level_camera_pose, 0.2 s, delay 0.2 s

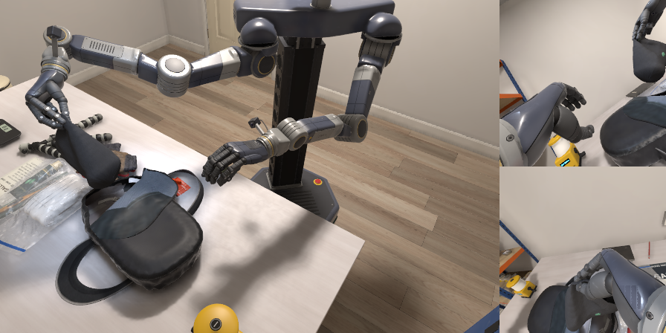R -448 466 639, 60 56 -58, -69 0 -72, 0, tips 12 36 125, 23 46 124, 6 50 127, -10 43 56, -22 42 51. L -77 568 555, -63 61 -47, 49 79 37, 45, tips 15 -16 124, 21 -77 125, 4 -77 125, -12 -77 122, -27 -80 109. Camera 1547, 1 69 72, 100 -1 0
R388617410560556442431500428000t500500500i500500500m500500500r500500500l500500500 L481642389437561453549579537045t500500500i500500500m500500500r500500500l500500500

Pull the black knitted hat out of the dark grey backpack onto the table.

R388614410560556442431500428000t509542478i494482490m497479486l501499501 L481640389437561453549579537045t500501500i500501500m500499500r500499500
